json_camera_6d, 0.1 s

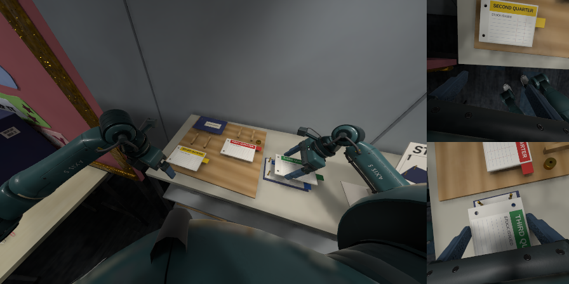R 296 90 563, -45 52 72, 32 -66 68, 104. L -186 86 479, 9 57 82, 88 34 -33, 110. Base. Camera 521, 0 -71 -70
{"right": {"position": [0.296, 0.090, 0.563], "rotation": [-0.834, -0.537, -0.129, 0.321, -0.661, 0.678], "gripper": 0.104}, "left": {"position": [-0.186, 0.086, 0.479], "rotation": [0.464, -0.753, 0.467, 0.881, 0.335, -0.334], "gripper": 0.110}, "base": [0.000, 0.000, 0.000]}

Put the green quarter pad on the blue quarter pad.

{"right": {"position": [0.293, 0.090, 0.564], "rotation": [-0.834, -0.537, -0.128, 0.322, -0.661, 0.678], "gripper": 0.095}, "left": {"position": [-0.186, 0.086, 0.479], "rotation": [0.464, -0.753, 0.467, 0.881, 0.335, -0.334], "gripper": 0.110}, "base": [0.000, 0.000, 0.000]}
